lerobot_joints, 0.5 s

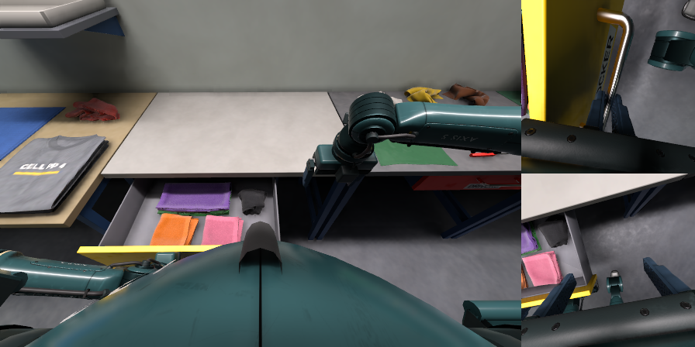R joints 91 51 -96 126 -102 83 -104, 394 -171 934, 18 0 -98, 1 -100 0, 103. L joints 50 62 -118 131 7 -65 11, 238 235 699, 32 0 -95, -95 -1 -32, 12. Torso joints 383. Base. Head 0 50. Camera 106 0 1307, 64 0 -77, 0 -100 0
{"right_j1.pos": 91.4, "right_j2.pos": 50.6, "right_j3.pos": -95.6, "right_j4.pos": 125.9, "right_j5.pos": -101.9, "right_j6.pos": 83.2, "right_j7.pos": -104.0, "right_grip.pos": 94, "left_j1.pos": 49.6, "left_j2.pos": 62.0, "left_j3.pos": -117.7, "left_j4.pos": 131.1, "left_j5.pos": 6.6, "left_j6.pos": -65.4, "left_j7.pos": 10.7, "left_grip.pos": 11, "t1.pos": 383.2, "forward.pos": 0.0, "left.pos": 0.0, "turn_left.pos": 0.0, "pan.pos": 0.0, "tilt.pos": 50.0}

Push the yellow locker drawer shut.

{"right_j1.pos": 91.4, "right_j2.pos": 50.6, "right_j3.pos": -95.6, "right_j4.pos": 125.9, "right_j5.pos": -101.9, "right_j6.pos": 83.2, "right_j7.pos": -104.0, "right_grip.pos": 94, "left_j1.pos": 49.6, "left_j2.pos": 61.1, "left_j3.pos": -115.6, "left_j4.pos": 128.1, "left_j5.pos": 2.1, "left_j6.pos": -64.2, "left_j7.pos": 11.5, "left_grip.pos": 9, "t1.pos": 383.2, "forward.pos": 0.0, "left.pos": 0.0, "turn_left.pos": 0.0, "pan.pos": 0.0, "tilt.pos": 49.9}
